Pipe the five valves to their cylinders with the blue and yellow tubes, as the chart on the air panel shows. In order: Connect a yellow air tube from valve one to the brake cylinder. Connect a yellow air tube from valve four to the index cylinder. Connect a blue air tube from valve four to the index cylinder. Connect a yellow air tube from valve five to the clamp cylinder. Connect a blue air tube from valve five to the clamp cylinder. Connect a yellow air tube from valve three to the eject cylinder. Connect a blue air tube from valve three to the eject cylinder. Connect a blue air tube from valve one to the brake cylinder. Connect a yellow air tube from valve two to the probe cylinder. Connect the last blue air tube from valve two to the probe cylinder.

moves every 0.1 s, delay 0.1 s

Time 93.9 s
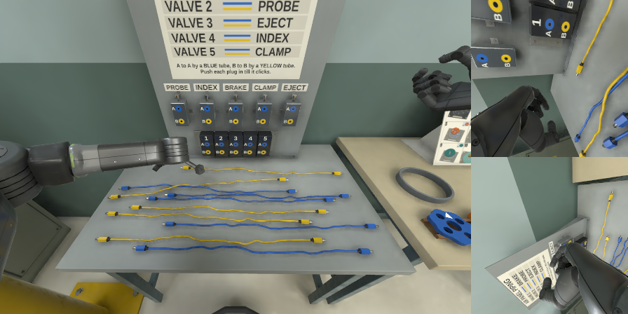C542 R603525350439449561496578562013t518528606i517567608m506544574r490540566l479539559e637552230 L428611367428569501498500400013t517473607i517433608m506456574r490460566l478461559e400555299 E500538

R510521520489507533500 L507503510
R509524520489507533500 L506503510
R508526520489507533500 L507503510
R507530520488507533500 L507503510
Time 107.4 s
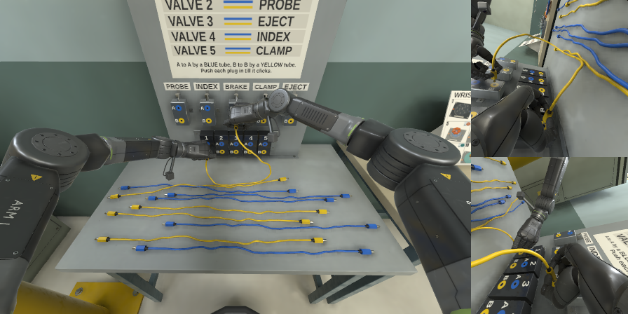C542 R501590395480578559402480494003t518534606i518558608m506545562r489544556l478542551e578557307 L470629394520577561402521506003t518466605i519441607m506454562r490457555l478458551e416556306 E500538

R500498503 L501498503e503507501
R501498502 L500498502e503506501
R501498503 L500498503e505507502
R501499504501499501500 L500498505501501500500e507508502
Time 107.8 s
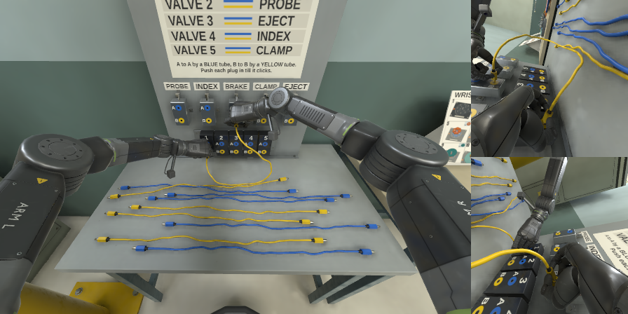C542 R501590396480578559402480493003t518534606i518558608m506545562r489544556l478542551e577557307 L470629396520576561402521506003t518466605i519441607m506454562r490457555l478458551e416558306 E500538

R502500505501498501500 L500498506e508509503
R503500506t500510495i502490494 L499498507501501500500t501489495i502511494e508510503
Rt500513493i503488493 L499498505500501500500t500487494i502513493
R502500504t500515492i503486492 L499498504t500485492i502515491
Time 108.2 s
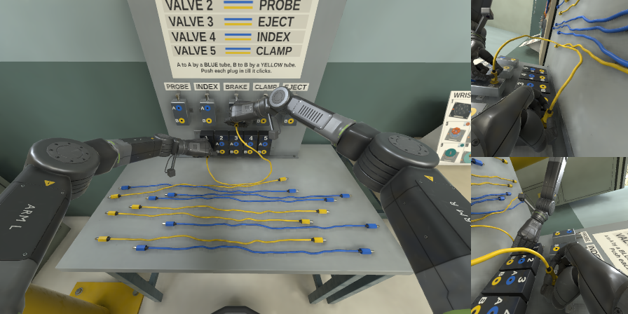C542 R501590399478577560403479491003t519534606i520558607m506545562r489544556l478542551e574558309 L470629398521576562403521508003t519466605i519441607m506454562r490457555l478458551e418561307 E500538

Rt500517491i501484490 Lt501483491i503516490
Rt501519489i500483488 Lt501481489i503518488
R501500502500500500500t502520488i503481486 Lt501480488i504519487
hold
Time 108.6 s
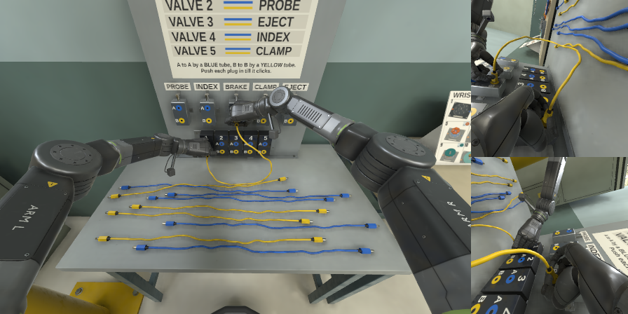C542 R501590399478577560403479491002t518534605i519558608m506545562r489543556l478542551e574559309 L470629398522575562403521509003t519465605i518441607m506454562r490457555l478458551e418562307 E500538

hold
hold
R501498501t501511495i502489494 L499499502t500489495i502511495
R501497500t500499500i500499500 L500498500t500501500i500501500
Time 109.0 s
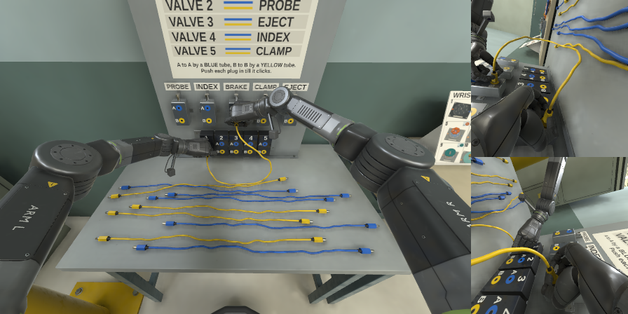C542 R501590399478577560403479491002t518535605i519558608m506545562r489543556l478542551e574559309 L470629398522575562403521509003t519465605i518441607m506454562r490457555l478458551e418562307 E500538

R500497499i500501500 Li500499500e498501499
R500498498t499498500i499502500 L500498498t500502500i500498500
R500498494t500498500 L500499495
R500498490i500501500 L500498490
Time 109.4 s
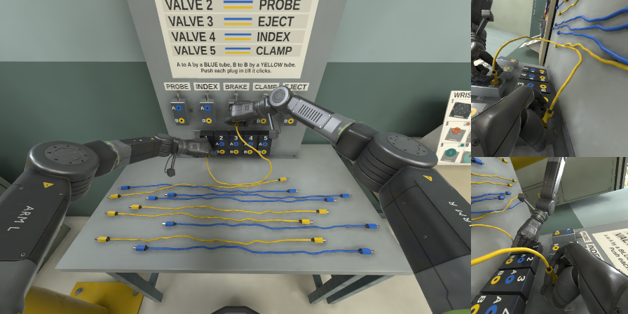C542 R501590398478577560403479491006t518532606i518561608m506545562r489544556l478542551e575558308 L470629397521575562403521508006t519468606i518439608m506454562r490457555l478458551e416561306 E500538

R501498487 L500498487i500500499
R501498487 L500497486
R500498491 L500498490
R500499495t499501500i499501500m500499504r500498503l500499501 Li500499500m500501503r500501502l500500501
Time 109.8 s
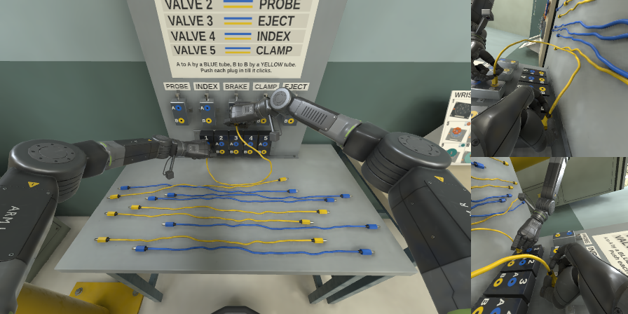C542 R501589394478577560403479491007t519531606i519561608m506545562r489544556l478542551e580557306 L470629393521576562403521508006t519468606i518439607m506454562r490457555l478458551e411559304 E500538

Rt499500500m500499506r500499503l501497503 Lt499500500m500502507r500502506l501503503
Rm500500506r501498506l501498506 Lt499501500i499499501m500502507r500501504l501501503
Rm500500506r500499504l501499503 Lm500501507r500503504l501502505
Rt500505501i501495500m500500506r500498507l501499506 Lt499495501i500504501m500500506r500501506l501501506
